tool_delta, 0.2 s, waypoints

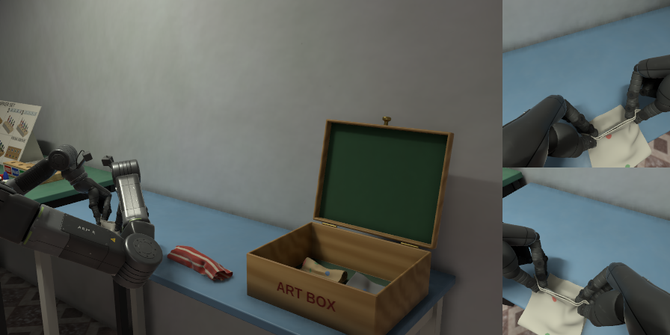R -391 548 1465, -52 85 6, 55 29 78, 0, tips 14 40 125, 24 50 126, 2 50 126, -10 43 56, -22 42 51. L -464 549 1526, 15 86 -50, -66 -29 -69, 0, tips 15 -39 126, 25 -48 125, 9 -51 127, -10 -43 56, -22 -42 51. Base. Camera 615, 0 25 97, 100 1 0

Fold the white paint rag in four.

R498505503502500501500t504525489i496487495m503488493r500500500l500500500 L498495504499501499500t502473489i495511496m496513493r500500500l500500500
